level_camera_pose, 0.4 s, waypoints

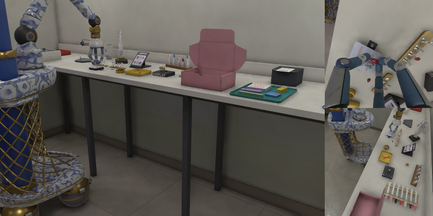R -419 311 1974, 0 100 0, 61 0 79, 16, tips 0 -31 147, 7 4 147, -8 5 147. Base. Camera 1153, 0 30 95, 100 1 0
R395578744500600500561500579016t500500500i500500500m500500500 B500500500

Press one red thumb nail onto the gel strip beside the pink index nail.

R395581744500600500561500579015t500501500i500500499m501499500
